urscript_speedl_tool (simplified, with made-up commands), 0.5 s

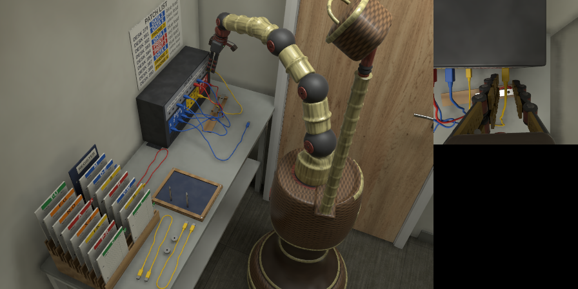R -23 1290 1857, -22 97 9, 39 0 92, 24. Camera 2308, 0 71 71, 100 0 0

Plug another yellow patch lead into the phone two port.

speedl(in_tool([-0.062, -0.139, -0.091, -0.06, 0.01, 0.24]), a=5)
rq_move(209)
